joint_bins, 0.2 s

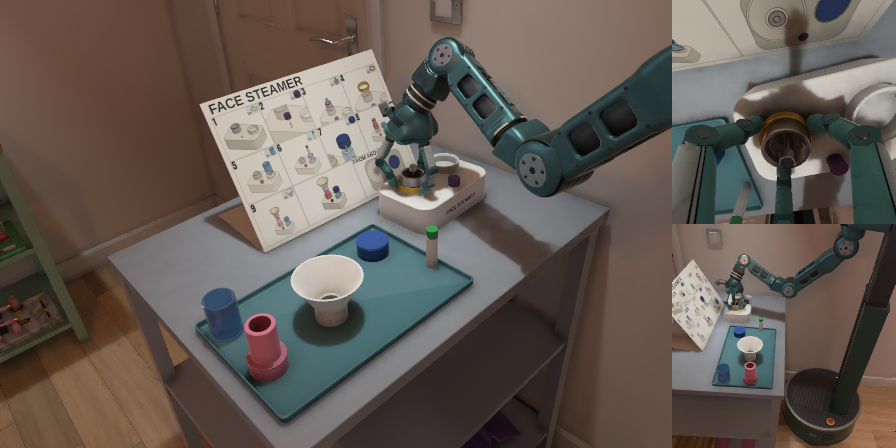R joints -4 36 84 34 -96 130, 582 99 77, 0 0 -100, -43 -90 0, 57, tips 0 -35 152, 33 19 152, -33 19 152. Torso joints 631. Base. Camera -226 585 601, 78 -30 -55, -41 -91 -9

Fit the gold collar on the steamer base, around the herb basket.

128 132 140 133 116 135 104 128 126 128 130 129 128 126 129 128 128 128 128 128
